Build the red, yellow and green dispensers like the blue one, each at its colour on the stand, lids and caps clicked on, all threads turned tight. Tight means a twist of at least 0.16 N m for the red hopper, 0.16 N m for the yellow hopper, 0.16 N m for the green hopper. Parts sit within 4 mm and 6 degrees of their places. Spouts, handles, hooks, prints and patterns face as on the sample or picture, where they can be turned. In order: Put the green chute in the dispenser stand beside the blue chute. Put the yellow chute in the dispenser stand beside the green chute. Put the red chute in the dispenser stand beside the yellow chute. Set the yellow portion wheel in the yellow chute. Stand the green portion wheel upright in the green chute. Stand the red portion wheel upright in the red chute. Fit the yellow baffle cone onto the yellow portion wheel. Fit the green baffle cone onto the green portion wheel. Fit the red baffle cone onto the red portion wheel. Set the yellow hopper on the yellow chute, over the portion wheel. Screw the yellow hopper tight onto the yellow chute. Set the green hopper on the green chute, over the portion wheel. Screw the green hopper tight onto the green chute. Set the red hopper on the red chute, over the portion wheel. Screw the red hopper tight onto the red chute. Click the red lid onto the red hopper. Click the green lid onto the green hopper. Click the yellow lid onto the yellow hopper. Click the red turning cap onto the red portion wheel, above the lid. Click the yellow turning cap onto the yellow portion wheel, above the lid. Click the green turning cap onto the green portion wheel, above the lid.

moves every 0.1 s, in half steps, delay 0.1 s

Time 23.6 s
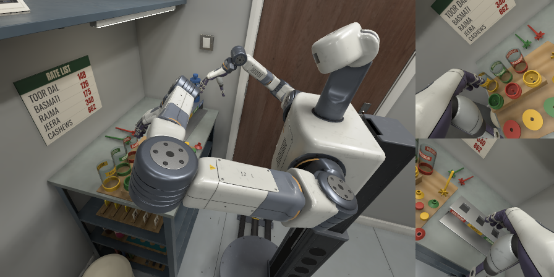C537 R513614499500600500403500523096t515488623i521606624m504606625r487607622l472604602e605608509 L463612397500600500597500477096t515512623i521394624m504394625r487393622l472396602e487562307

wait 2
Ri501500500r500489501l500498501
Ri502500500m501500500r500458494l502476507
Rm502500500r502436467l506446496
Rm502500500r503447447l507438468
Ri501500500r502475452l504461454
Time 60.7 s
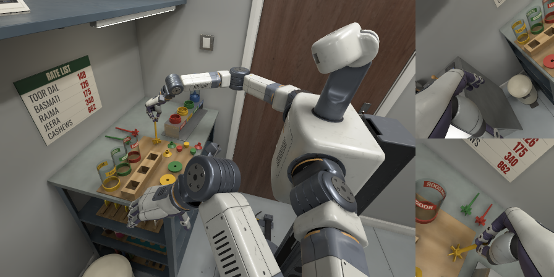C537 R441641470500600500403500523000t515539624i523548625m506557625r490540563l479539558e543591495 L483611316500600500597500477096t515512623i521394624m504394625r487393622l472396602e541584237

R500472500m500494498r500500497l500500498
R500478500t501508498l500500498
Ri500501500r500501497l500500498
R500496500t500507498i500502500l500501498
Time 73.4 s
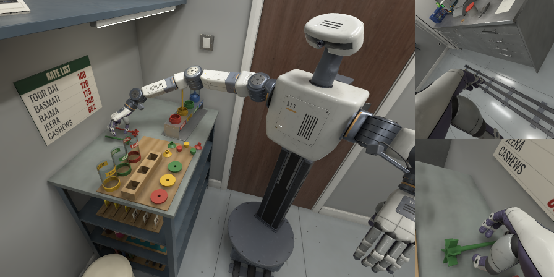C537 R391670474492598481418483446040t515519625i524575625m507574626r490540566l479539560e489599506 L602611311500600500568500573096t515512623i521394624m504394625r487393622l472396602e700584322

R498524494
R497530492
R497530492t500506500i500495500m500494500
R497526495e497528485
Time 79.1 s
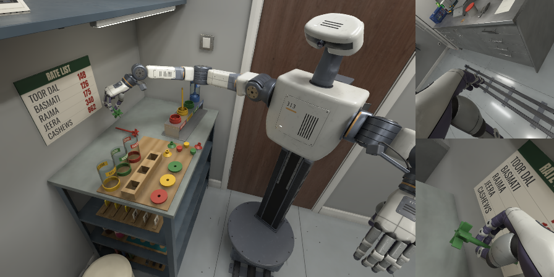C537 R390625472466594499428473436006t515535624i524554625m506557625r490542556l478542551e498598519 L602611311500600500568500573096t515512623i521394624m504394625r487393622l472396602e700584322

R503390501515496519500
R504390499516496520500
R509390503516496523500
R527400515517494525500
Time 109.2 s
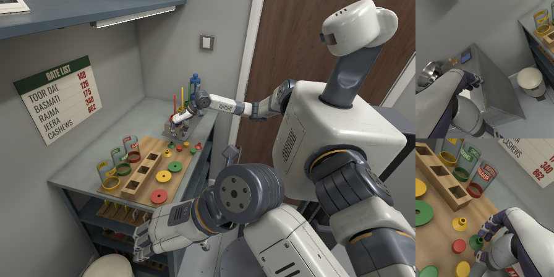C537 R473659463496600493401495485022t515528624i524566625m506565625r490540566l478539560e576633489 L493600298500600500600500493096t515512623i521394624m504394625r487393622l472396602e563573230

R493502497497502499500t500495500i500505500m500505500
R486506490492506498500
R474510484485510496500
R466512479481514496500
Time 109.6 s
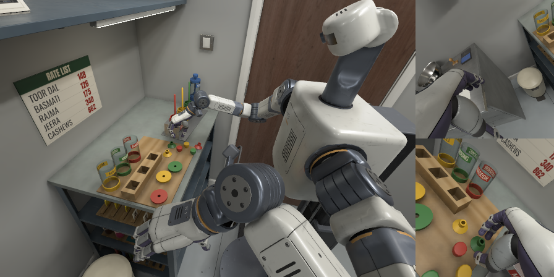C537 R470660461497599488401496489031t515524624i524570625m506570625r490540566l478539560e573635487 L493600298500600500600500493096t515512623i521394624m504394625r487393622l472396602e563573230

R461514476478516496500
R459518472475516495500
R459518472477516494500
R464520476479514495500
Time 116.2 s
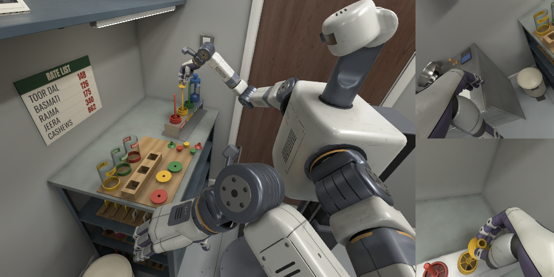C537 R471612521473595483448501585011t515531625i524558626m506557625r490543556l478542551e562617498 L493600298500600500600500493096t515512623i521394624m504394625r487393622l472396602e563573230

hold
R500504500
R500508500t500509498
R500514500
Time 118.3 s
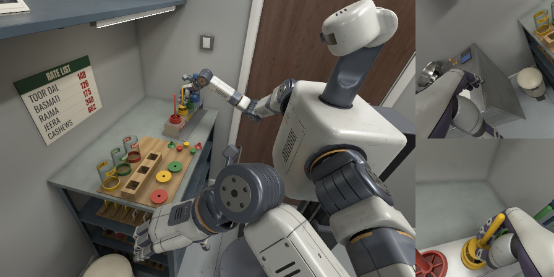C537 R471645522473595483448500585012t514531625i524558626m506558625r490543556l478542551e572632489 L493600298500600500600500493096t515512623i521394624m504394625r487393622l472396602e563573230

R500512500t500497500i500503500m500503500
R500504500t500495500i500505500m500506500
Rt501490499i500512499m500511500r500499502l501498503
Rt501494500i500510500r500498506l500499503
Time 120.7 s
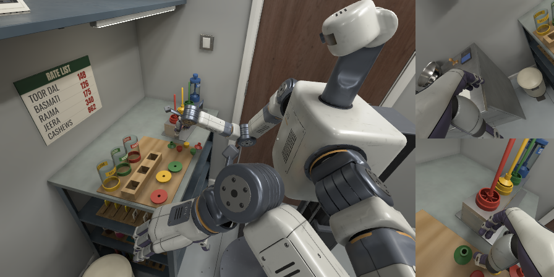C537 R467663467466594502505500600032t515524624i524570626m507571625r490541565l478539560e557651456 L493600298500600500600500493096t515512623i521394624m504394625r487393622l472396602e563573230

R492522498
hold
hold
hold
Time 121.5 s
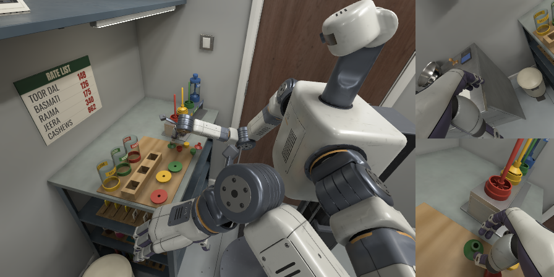C537 R464671466466594502506500600032t515524624i524570626m507571625r490541565l478539560e557652454 L493600298500600500600500493096t515512623i521394624m504394625r487393622l472396602e563573230

R491526501
R493520500t500505500i500494500m500495500
R496512501t500505500i500493499m500495500
Rt500504500i500494500m500495500
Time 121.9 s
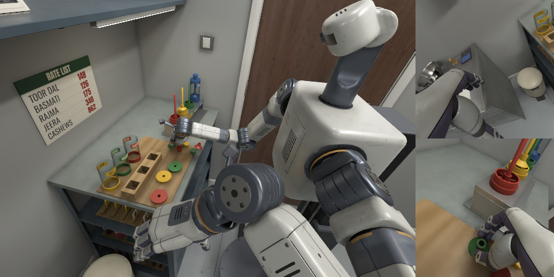C537 R463676467466594502506500600020t515529624i524563626m507565625r490541565l478539560e557653453 L493600298500600500600500493096t515512623i521394624m504394625r487393622l472396602e563573230

R500500500t500504500i500494500m500495500
Rt500499500i500497500m500495500
Ri500500499m500495500
Rt500500499m500495500
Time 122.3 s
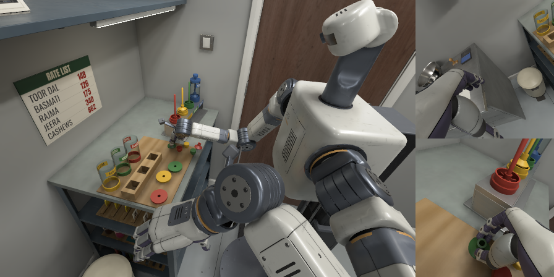C537 R463676467466594502506500600015t515529625i524559626m507559625r490541565l478539560e557653453 L493600298500600500600500493096t515512623i521394624m504394625r487393622l472396602e563573230

Rt500501500m500495500
Rt500504499i500499500m500499499
R500492500t501508498i499496499m499498498r500500499l501501499e496496508
R500484500t501509498r500500497l501500497
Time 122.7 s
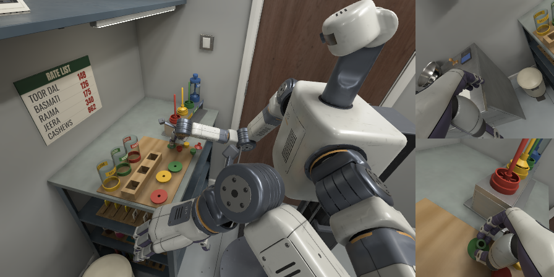C537 R463675466466594502506500600013t515530624i524559625m507557625r490541565l478539560e557652454 L493600298500600500600500493096t515512623i521394624m504394625r487393622l472396602e563573230

R498474501t501508498i499496499m499497499
R500470500t501509498i499495499m500497499r500500497l501500497
R500472500t501509498m500496499r500500497l501501497
R500480500t501511497i499493498m500495498
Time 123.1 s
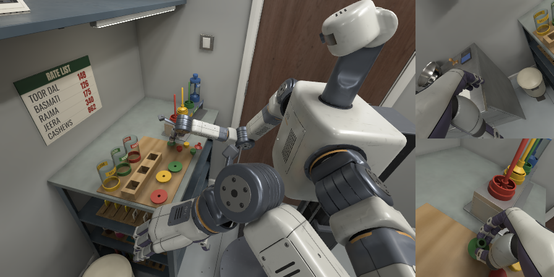C537 R463670467466594502506500600011t515532624i524559626m506557625r490541562l479539556e555651455 L493600298500600500600500493096t515512623i521394624m504394625r487393622l472396602e563573230

Rt500511497r500500497l500500498
R500496500r500501497l500500498
hold
hold
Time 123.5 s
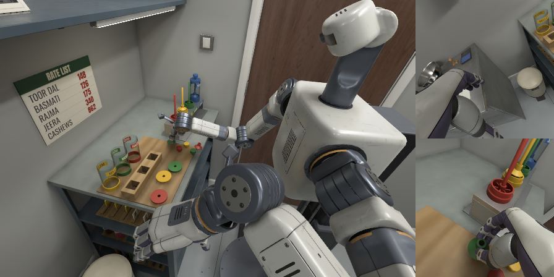C537 R463668467466594502506500600011t514532624i524558625m506557625r490541558l479540553e555651455 L493600298500600500600500493096t515512623i521394624m504394625r487393622l472396602e563573230

R504482502500502500500r500501498l500501498
R508462504500504500500
R516434509500508500500
R521414510501508497500e474480515
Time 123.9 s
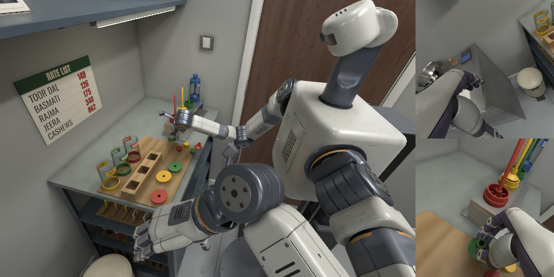C537 R464661468466594503509500600011t514532624i524558625m506557625r490542557l478541551e553650455 L493600298500600500600500493096t515512623i521394624m504394625r487393622l472396602e563573230

R520400511502510499500r500501499l500501499e461490476
R520398511500510500500e450508403
R521400510500510500500e439506362
R525398512501512497500e428484370
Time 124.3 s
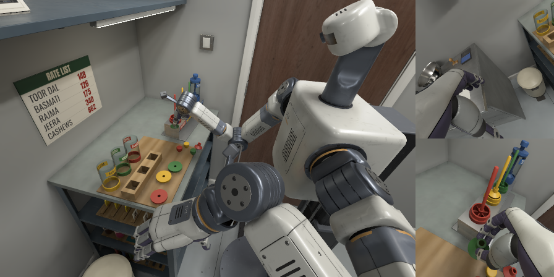C537 R469640470466594505516500599011t514532624i524558625m506557625r490543556l478542551e543650441 L493600299500600500600500493096t515512623i521394624m504394625r487393622l472396602e563573230

R529400524501514497500e424464404
R531406542502514499500e430454441
R529426567502514499500e445456487
R528448587502514499500e459464518
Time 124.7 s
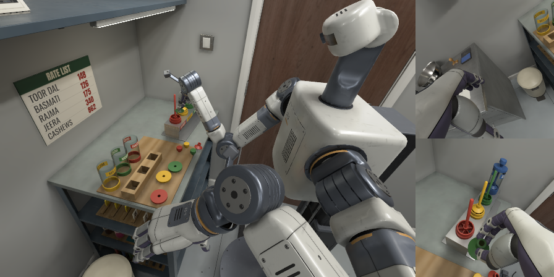C537 R475620479467594508525500597011t514532624i524558625m506557625r490543556l478542551e529641428 L493600298500600500600500493096t515512623i521394624m504394625r487393622l472396602e563573230

R527474600502514499500t502511497i498493497e477476540
R524490605502512499500e490484553
R523496608502512499500e496486561
R523496611502512499500e497484563
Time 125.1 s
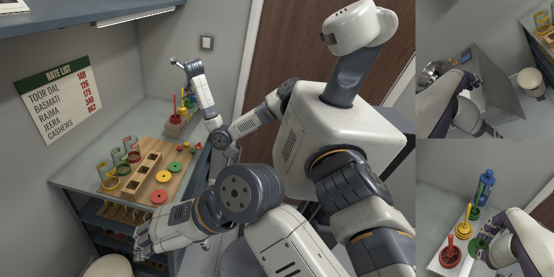C537 R480617500469594512534500594011t514532624i523558625m506557625r490543556l478542551e525637438 L493600298500600500600500493096t515512623i521394624m504394625r487393622l472396602e563573230

R516492608502512499500e494478562
R509486608502512499500t501511497m500496499e491468564
R502478608501512502500e480454555
R494472608501512502500e467440544
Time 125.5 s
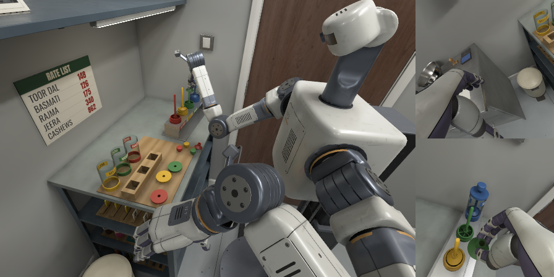C537 R482614524471595514542499591011t514532624i523558625m506557625r490543556l478542551e523630451 L493600298500600500600500493096t515512623i521394624m504394625r487393622l472396602e563573230

R486468600502510499500e468434546
R483464592502510499500
R485484563503508501500
R492508535
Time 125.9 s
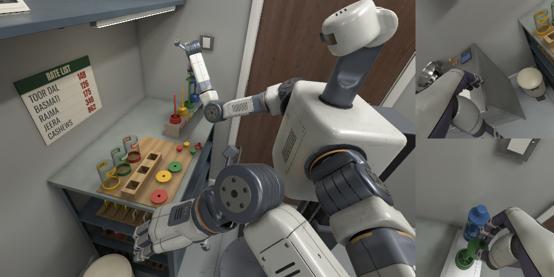C537 R480608542472595516548499588011t514532624i523558625m506557625r490543556l478542551e518617461 L493600298500600500600500493096t515512623i521394624m504394625r487393622l472396602e563573230

R496520512
R499514503
R499508498
R499504498
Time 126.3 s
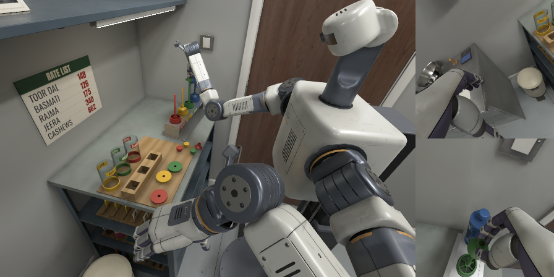C537 R479611544472594517548498588011t514532624i523558625m506557625r490543556l478542551e519619461 L493600298500600500600500493096t515512623i521394624m504394625r487393622l472396602e563573230

hold
hold
R499504498499500498500
R497506499499500496500
R497506499498500494500
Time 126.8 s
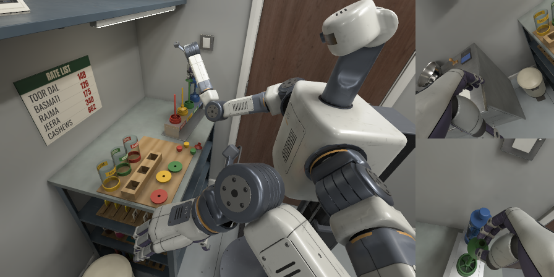C537 R479612543473595517548498588011t514532624i523558625m506557625r490543556l478542551e519619461 L493600298500600500600500493096t515512623i521394624m504394625r487393622l472396602e563573230

R497506499498500494500
hold
R500502500
R502506499
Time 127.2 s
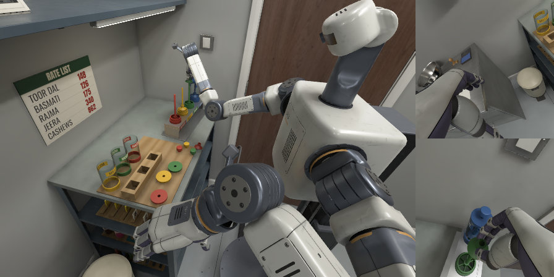C537 R479613543476596516548497588011t514532624i523558625m506557625r490543556l478542551e519618461 L493600298500600500600500493096t515512623i521394624m504394625r487393622l472396602e563573230

R502512499
R500516500
R498514501
R500510500
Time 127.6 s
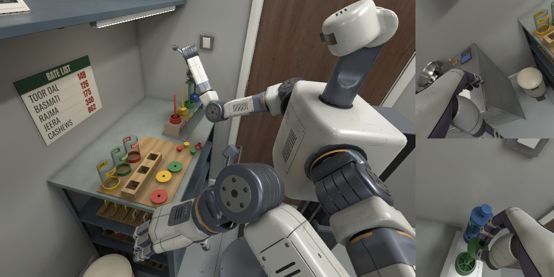C537 R479616543476596516548497588011t514532624i523558625m506557625r490543556l478542551e520620460 L493600298500600500600500493096t515512623i521394624m504394625r487393622l472396602e563573230

hold
hold
hold
R500514500
R500530500
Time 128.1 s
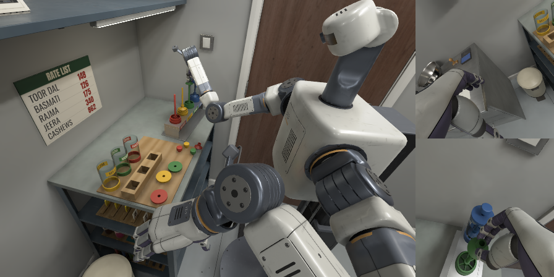C537 R479617543476596516548497588011t514532624i523558625m506557625r490543556l478542551e520621460 L493600298500600500600500493096t515512623i521394624m504394625r487393622l472396602e563573230

R500550500
R500562500
R500570500
R500572500
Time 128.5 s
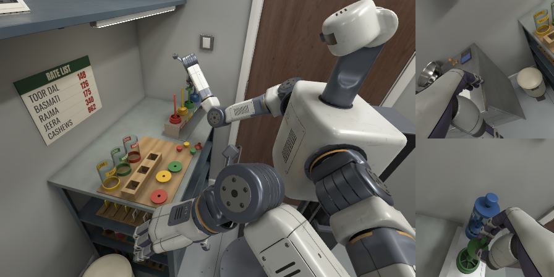C537 R479629543476596516548497588011t514532624i523558625m506557625r490543556l478542551e523627457 L493600298500600500600500493096t515512623i521394624m504394625r487393622l472396602e563573230

R500570500
R499566498
R500554500
R500542500t500508498i500494499m500497499
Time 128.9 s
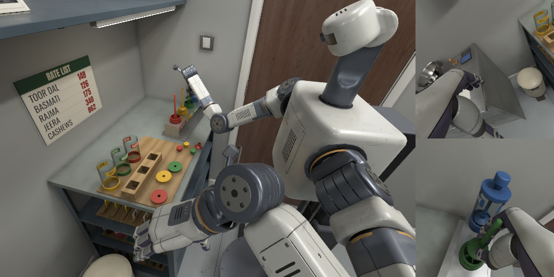C537 R479643543476596516548497588011t514532624i523558625m506557625r490543556l478542551e527633455 L493600298500600500600500493096t515512623i521394624m504394625r487393622l472396602e563573230

R500530500t500503500i500498500m500499500
R500524500t500499500i500501500m500501500
R500512500t500497500i500504500m500503500
Rt500495499i500506499m500505499
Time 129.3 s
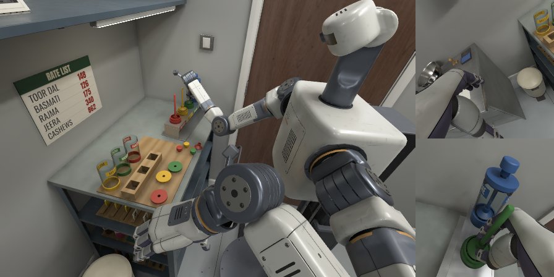C537 R479648543476596516548497588014t514530625i524560625m506558626r490543556l478542551e528634454 L493600298500600500600500493096t515512623i521394624m504394625r487393622l472396602e563573230

Rt501491500i500510500m500514500r500498504l500499503
Rt501495500m500512500r500499504
Rm500508500r500498507l501498506
R503498498m500501500l501499503
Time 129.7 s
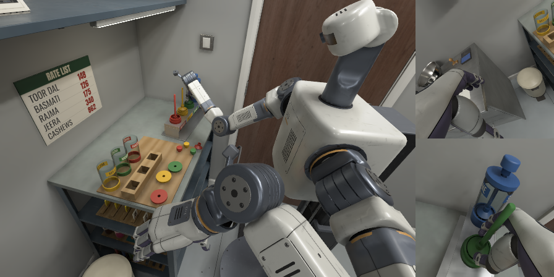C537 R479648543476596516548497588032t515523624i524569625m506571625r490541560l478540554e529634454 L493600298500600500600500493096t515512623i521394624m504394625r487393622l472396602e563573230

R516492491r500500504
R529490482i500501500r500500502l500500502
R541492467501492502500r500500502e534538482
R545496452501482504500e561554487
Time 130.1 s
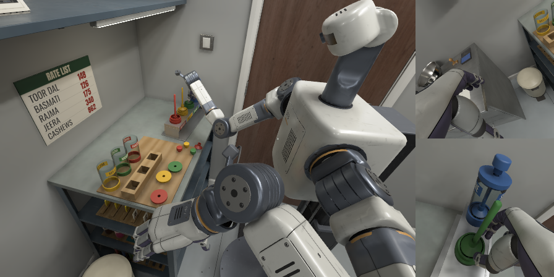C537 R484646540475595516546497589032t515523624i524570625m506570625r490541564l478539557e532639451 L493600298500600500600500493096t515512623i521394624m504394625r487393622l472396602e563573230

R538506442500472507500m500501500r500500502l500500502e582562492
R527516437498466508500e584558488
R520522438497464509500e588550490
R519524436498462511500l501500501e597544499
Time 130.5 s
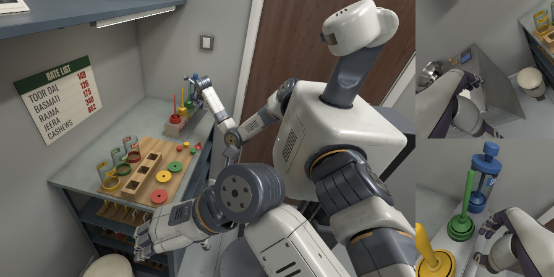C537 R490649527467594509526500597032t515523624i524570625m506571625r490541566l478539559e549651449 L493600298500600500600500493096t515512623i521394624m504394625r487393622l472396602e563573230

R520522438500462510500e600538501
R520522438498462508500e588530490
R520522438498462508500e593524494
R519522439498464511500e597518496
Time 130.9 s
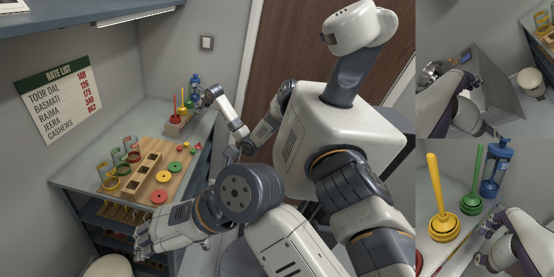C537 R494653513459591499499501600032t515523624i524570625m506571625r490541566l479539560e569657448 L493600298500600500600500493096t515512623i521394624m504394625r487393622l472396602e563573230

R519522439498464511500e603510505
R519522439498462511500e598504501
R520522438498462508500e587502489
R520522438500462510500e581498483
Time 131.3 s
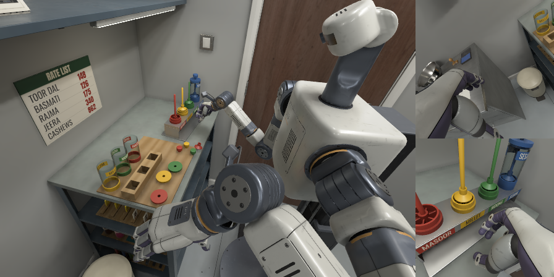C537 R498658500455588487472500596032t515523624i524570625m506571625r490541566l479539560e589659447 L493600298500600500600500493096t515512623i521394624m504394625r487393622l472396602e563573230

R519522439498462511500e592488500
R519524439498462511500e594480510
R519522439498464508500e581480505
R519522439498464508500
